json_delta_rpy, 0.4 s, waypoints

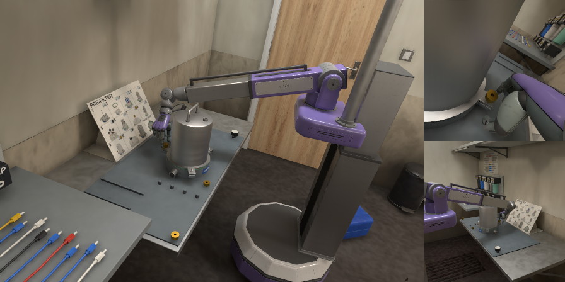R 733 197 790, -20 3 -98, 12 99 0, 28, tips 15 18 122, 15 85 122, 6 37 87, -9 31 78, -18 32 70. Base. Camera 325 1434 1555, 13 -86 -49, -97 -22 14

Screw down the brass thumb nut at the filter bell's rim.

{"arm": {"position": {"x": -3.2, "y": -25.7, "z": 0.7}, "rotation": {"roll": -1.2, "pitch": 0.2, "yaw": -0.8}, "grip": 0.22, "thumb": {"thumb_x": -0.1, "thumb_y": 0.1, "thumb_z": 0.0}, "index": {"index_x": 0.7, "index_y": -15.4, "index_z": 0.1}, "middle": {"middle_x": -0.1, "middle_y": -0.7, "middle_z": -0.5}, "ring": {"ring_x": -0.4, "ring_y": -0.1, "ring_z": -1.2}, "little": {"little_x": 0.5, "little_y": 0.1, "little_z": 0.4}}, "base": {"forward": 0.0, "left": -0.4, "turn_left": 0.0}}
